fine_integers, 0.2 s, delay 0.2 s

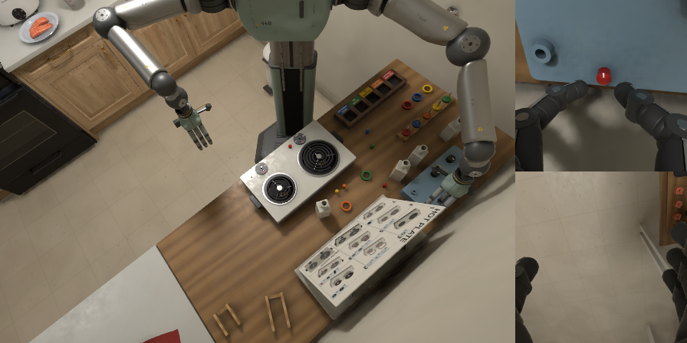R 388 -342 183, 0 0 -100, 78 62 0, 115, tips 0 -67 145, 23 66 147, 0 66 147, -23 66 147. L 546 620 76, 11 6 -99, -71 70 -4, 22, tips 0 21 145, 23 -97 132, 0 -19 146, -23 -104 128. Base. Camera 964 122 1204, -38 -17 -91, -13 98 -13
38762,-34156,18322,13618,28300,20,11474,0,-6674,14478,2303,6552,14670,0,6570,14670,-2303,6552,14690,54552,61983,7576,-11598,27818,167,2240,0,2102,14510,2303,-9717,13243,0,-1907,14628,-2303,-10420,12762,0,0,0

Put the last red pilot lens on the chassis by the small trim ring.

38805,-34156,18309,13620,28303,19,11492,0,-6679,14470,2303,6494,14659,0,6631,14687,-2303,6459,14682,54605,61993,5804,-11603,27798,169,2215,0,2094,14517,2303,-9685,13270,0,-1842,14667,-2303,-10398,12805,5,-12,-4
